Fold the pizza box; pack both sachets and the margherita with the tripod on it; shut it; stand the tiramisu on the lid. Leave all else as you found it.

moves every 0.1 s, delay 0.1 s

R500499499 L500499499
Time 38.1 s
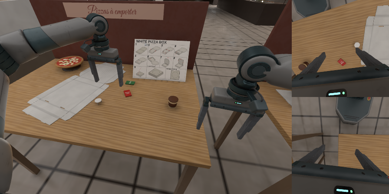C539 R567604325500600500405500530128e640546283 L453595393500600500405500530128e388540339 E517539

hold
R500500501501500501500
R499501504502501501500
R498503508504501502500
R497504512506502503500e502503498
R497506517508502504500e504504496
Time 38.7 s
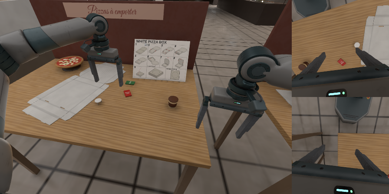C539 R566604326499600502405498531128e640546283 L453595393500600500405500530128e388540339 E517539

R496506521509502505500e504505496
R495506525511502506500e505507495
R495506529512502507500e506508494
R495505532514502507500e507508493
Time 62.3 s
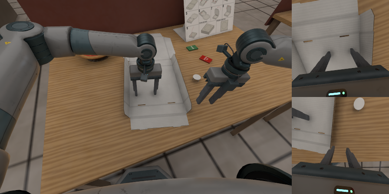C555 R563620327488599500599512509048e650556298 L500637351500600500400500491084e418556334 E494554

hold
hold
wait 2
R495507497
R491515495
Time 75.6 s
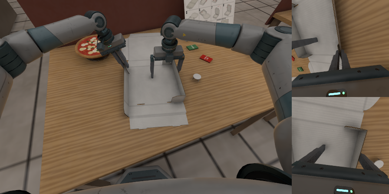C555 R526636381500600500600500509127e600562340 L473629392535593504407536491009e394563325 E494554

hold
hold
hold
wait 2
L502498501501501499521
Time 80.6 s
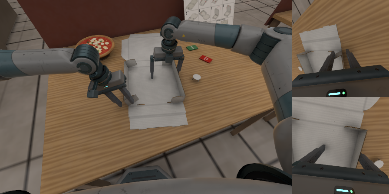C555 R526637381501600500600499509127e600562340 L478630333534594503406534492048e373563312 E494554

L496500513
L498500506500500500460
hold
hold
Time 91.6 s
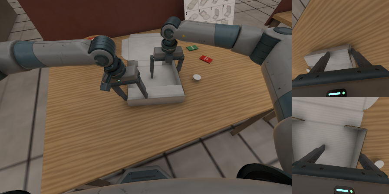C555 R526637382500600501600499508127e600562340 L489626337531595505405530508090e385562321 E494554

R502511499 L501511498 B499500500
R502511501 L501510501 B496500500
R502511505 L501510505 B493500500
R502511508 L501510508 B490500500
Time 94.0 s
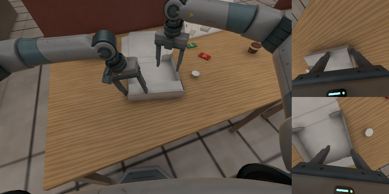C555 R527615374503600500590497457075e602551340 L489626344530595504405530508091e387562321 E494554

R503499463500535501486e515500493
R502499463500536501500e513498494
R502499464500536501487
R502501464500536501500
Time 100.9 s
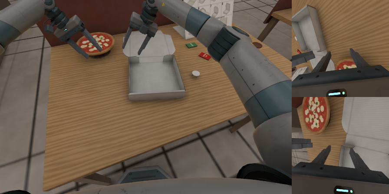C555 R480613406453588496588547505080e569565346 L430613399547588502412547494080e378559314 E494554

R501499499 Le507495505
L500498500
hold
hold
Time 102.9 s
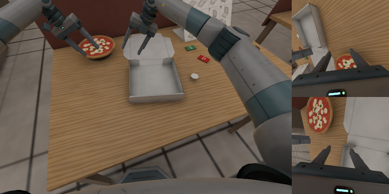C555 R479612406453588497588547505080e569567346 L428612402547588503412547494080e380559316 E494554

R501473499e495476501 L501473499e505476504
R501477499e495479500 L501477499e505480503
R501478499e496478500 L501477499e505479503
R501480499e496479500 L501480498e505480503
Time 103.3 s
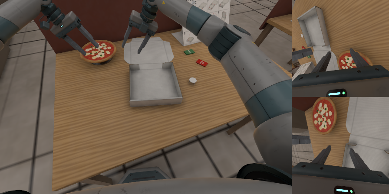C555 R480611406453588497588547505080e569566346 L428611402547588503412547494080e380558316 E494554

R501486498e496485500 L501487498e505485503
R501494498
hold
hold
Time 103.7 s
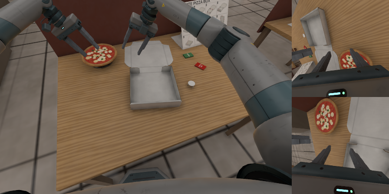C555 R479613406453588497588547505080e569566346 L428613402547588503412547494080e380558316 E494554

hold
hold
hold
B503499502
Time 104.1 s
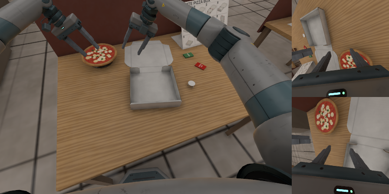C555 R479613406453588497588547505080e569566346 L428612402547588503412547494080e380558316 E494554

B510496506
B519493512
B527490518
B535487522
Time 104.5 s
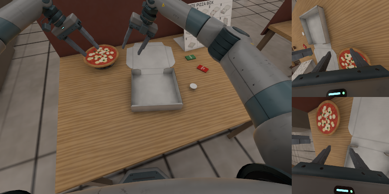C555 R480612406453588497588547505080e570566345 L428612403547588503412547494080e381558317 E494554

B540485525
B544484528
B545484530
B545484529
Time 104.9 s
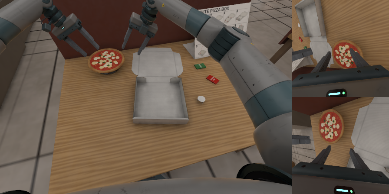C555 R479613406453588497588547505080e570566343 L428613402547588503412547494080e381558315 E494554

B542485527
B539486525
B533488522
B526490518
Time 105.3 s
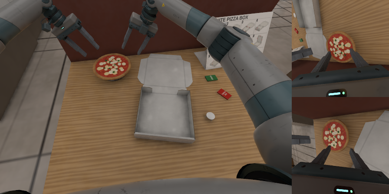C555 R479613405453588497588547505080e570566343 L428613402547588503412547494080e380557314 E494554

B518493512
B509497506
hold
hold
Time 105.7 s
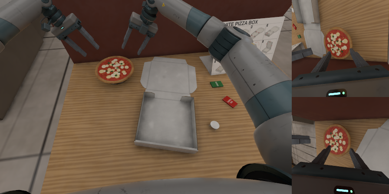C555 R479613405453588497588547505080e570565345 L428612402547588503412547494080e379557315 E494554

hold
hold
hold
hold
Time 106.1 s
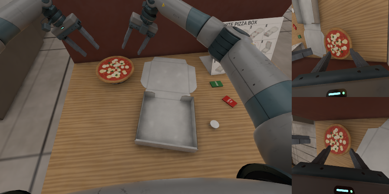C555 R480613406453588497588547505080e569566346 L428612402547588503412547494080e380558316 E494554

hold
hold
hold
hold
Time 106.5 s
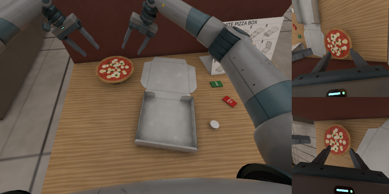C555 R479613406453588497588547505080e569566346 L428612402547588503412547494080e380558316 E494554

R501502499 L501502499
R499517498500500501500 L501517498500500499500
R498534497500500502500 L500534497
R497547497 L500547497500500498500
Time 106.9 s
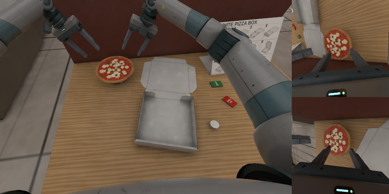C555 R479614406453588497588547505080e569567346 L428614402547588503412547494080e380559316 E494554

R497549498500499502500 L500549497500499498500
R495546498500499502500 L503546497
R494541498 L505541498501500499500e510522502
R493536497 L508537498e513520505
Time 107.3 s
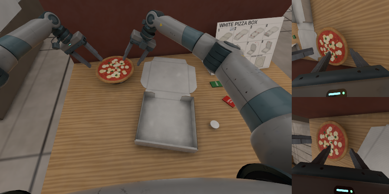C555 R477634405451587496587550506080e568577344 L428634401549587503413549494080e381569315 E494554

R493532498 L509533499e514516506
R495521498 L507522499
R498510499 L504509499500499500500
hold
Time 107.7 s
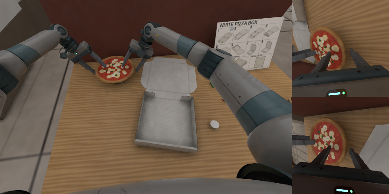C555 R475645405450587496587550506080e564583342 L430645402550587503414550494080e383575315 E494554

hold
hold
R497498499 L505498499
R492498498 L510498500
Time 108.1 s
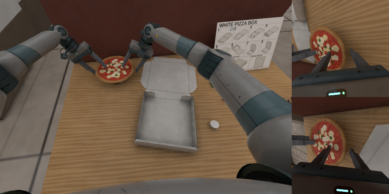C555 R475645405450587496587550506080e564583342 L430645402550587503414550494080e383575315 E494554

R489498498 L513498500
R489499498 L514499500
R489499498 L514499499
R489497498 L513497499
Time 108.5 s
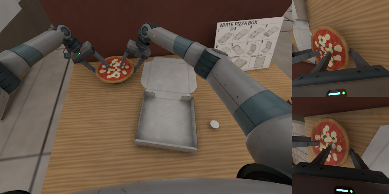C555 R471645405450587496587550506080e561583342 L435645402550587503414550494080e385575316 E494554

R492487498 L510487499
R493475497 L510475499
R495468495 L511468497
R498468492500499502500 L513468493
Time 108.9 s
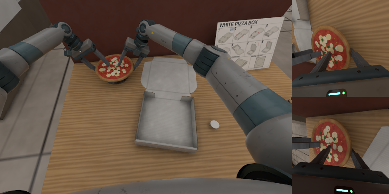C555 R470640405452587496587548506082e560581343 L436640402549587503413549493082e385574316 E494554

R503473488500498502500 L517474488500499498500
R508478484500496502500 L522479482500497498500
R512486479500495502500 L526485477500496498500e485496490
R516491476500495502500 L529490473501496499500
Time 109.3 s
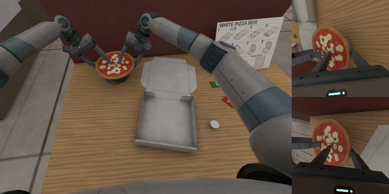C555 R473632401452587495587548508082e565577344 L440632398549587505413549491082e380570314 E494554

R519494473500494502500 L531494470500496499500
R522496471500494502500 L533496467500495498500
R524497470499493502500 L535497464500494498500
R526498468499493501500 L536497462500494498500
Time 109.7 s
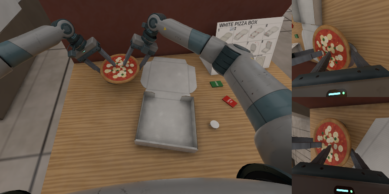C555 R481631393452587493586549514081e577578342 L449631387548587508414549485082e373569309 E494554

R528498466499492501500 L537497460500494499500
R529498464499492501500 L538498459500493499500e495501495
R531498463499492501500 L540498457500493498500e496501496
R532498463499491501500 L540497456500492498500e499500499
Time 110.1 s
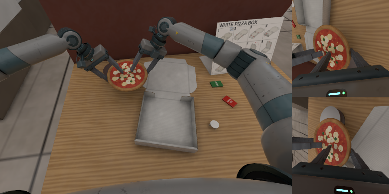C555 R492631381452587488584549522081e590580339 L461631373547587513416549478082e369570305 E494554

R532498462499491501500 L540498455500492499500
R532498462499491501500 L541497455500492499500
R533498461500491501500 L541498455500493499500
R533499461500491501500 L541498456500493499500
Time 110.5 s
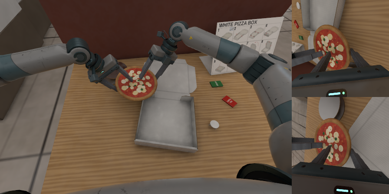C555 R504631369454587483582549530081e604581333 L475631358546587518418549469081e369570305 E494554

R533499461499492501500 L540498456500493499500
R532498462499492501500 L539498456500492499500
R531498464499492501500 L538498458500492498500
R530498464499492500500 L537498459500493499500e531516518
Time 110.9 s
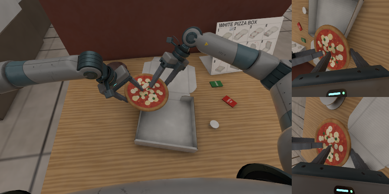C555 R516631356455587479578549538081e616582326 L488631342544587522422549461081e375574310 E494554

R529498466499492500500 L535498461500493499500e534514519
R527499467499492500500 L534498463500493499500e538513520
R526499469499493500500 L532499465501494499500
R524499470499494500500 L529499467501494499500
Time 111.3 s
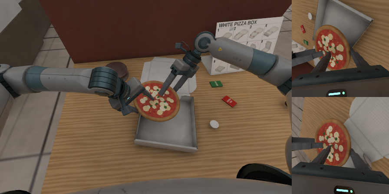C555 R527631345458587475574549545081e626581319 L501631329542587526426549454081e386579317 E494554

R521498473499494501500 L527498470500495499500
R519498475499494501500 L524498473500495500500
R516498479499495500500 L520498477500496500500
R513499482500496500500 L517499481500497500500
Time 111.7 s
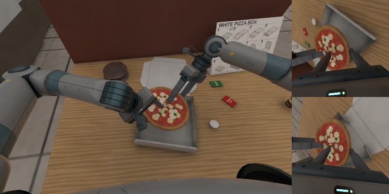C555 R535631336459587471571550550081e634580312 L510631318540587529429549449081e401585322 E494554

R507499488 L510499488500498499500
R503498493
hold
hold
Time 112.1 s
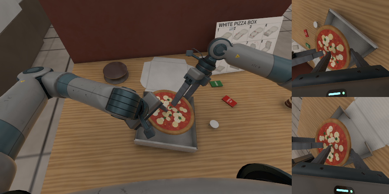C555 R538631333460587470569550552081e637579309 L513631314540587529431550448081e409588324 E494554

L500498500501500500500
hold
hold
hold
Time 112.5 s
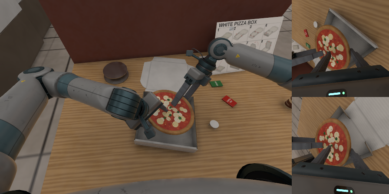C555 R538631333460587470569550552081e637579309 L513631314540587530431550448081e409588324 E494554

R498514498 L499514499500500500500e496508495
R498529498 L500530500e493518490
R499540498 L500540500e491526486
R499539499 L500539500e491526485
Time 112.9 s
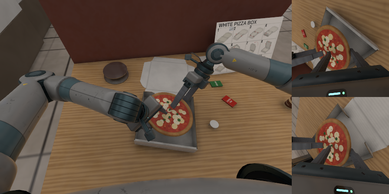C555 R538636333460587470569550552081e637581308 L514636314540587530431549448081e408591323 E494554

R499534498 L499533499e492521487
R500526499 L498526498e494514490
R503517501502500497500 L495516496498500503500e499505497
R506510503505500493500 L492510494495500507500
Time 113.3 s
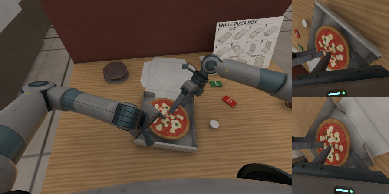C555 R538649333460586470569550552080e636586307 L513650314540587530431549448081e406599318 E494554

R508507504509500488500 L492506493492500511500
R508506505511500485500 L491506493490500514500
R507507505512500484500 L492507493488500516500
R506506505511500485500 L492506494488500516500
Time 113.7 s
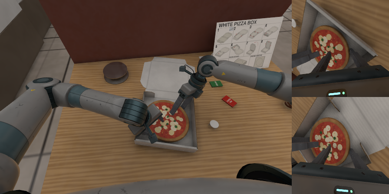C555 R541653335473594480575534557080e635586309 L511653313527594520425534443080e410597321 E494554

R504503503508500489500 L494503495492500511500
hold
hold
hold
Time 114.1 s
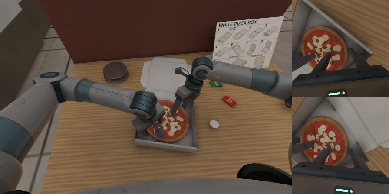C555 R542654336485598488578519559080e631586312 L509654311515598511421519441080e417594324 E494554

hold
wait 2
R499500499 L498500499
R498500499 L497500499
hold
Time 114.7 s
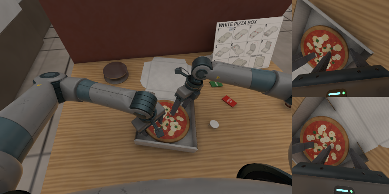C555 R542654336485598488578519559080e631586312 L509654311515598512421519441080e417594324 E494554

hold
hold
R500484500502500497500 L499484499498500503500e506485508
R501468501505500494500 L498469498496500506500e512473514
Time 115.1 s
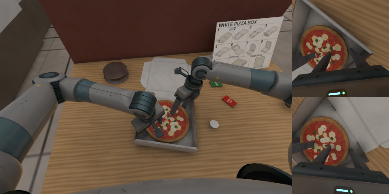C555 R542654336485598488578519559080e631586312 L508654311515598511421519441080e417594324 E494554

R502454502506500493500 L496454497494500507500e516463517
R506452504506499493497 L495449495494500507500
R520464514504492495500 L493443497
R536480526503484497495 L490442500
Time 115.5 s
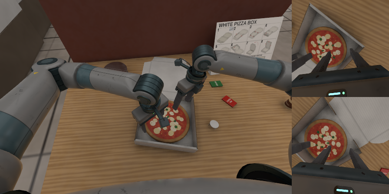C555 R543641337492600495579510560078e629580316 L507641311508600505421509440080e421583329 E494554

R547492533501479498500 L475454507499501502500
R550495535501478499497 L459470514
R549495535501478499500 L446485519499502502500
R549495536502478499497 L440493520499502501503
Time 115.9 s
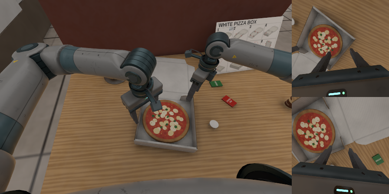C555 R560636350496600496561506579070e636573312 L497623314505600504420506441080e415570331 E494554

R549495535502477499500e513488488 L439497520499503502500
R550495535502477499496e511488490 L439498520499502502500
R551495535503477499500e508489493 L440498521499502502500
R550496536503477499497 L440497521499502502500
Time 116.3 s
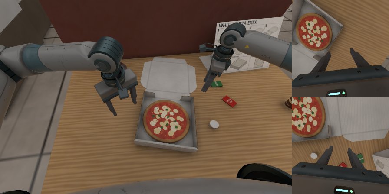C555 R579634363498600496536504593063e642569307 L475622322503600502418504443083e392568323 E494554

R550496536502477499500 L439497521499502502500
R549497535502478499497 L439497521499502502500
R548503534502478499500 L439498521499502502500
R544513531502480498500 L443498520499502502500
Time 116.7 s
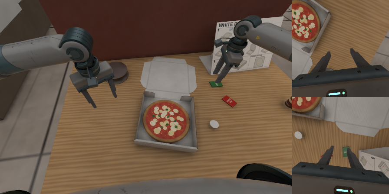C555 R595633375498600498512502599057e644566305 L456621329502600500416502445083e373565311 E494554

R531531522502485498500 L461498513
R516544512
R506536504501497499500
R501518500 L500499499
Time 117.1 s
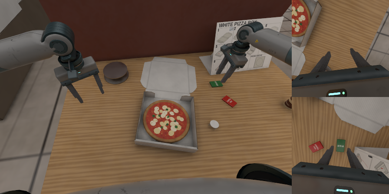C555 R608643384500600499492501600057e643569307 L441620334501600499415500447083e363564302 E494554

hold
hold
hold
hold
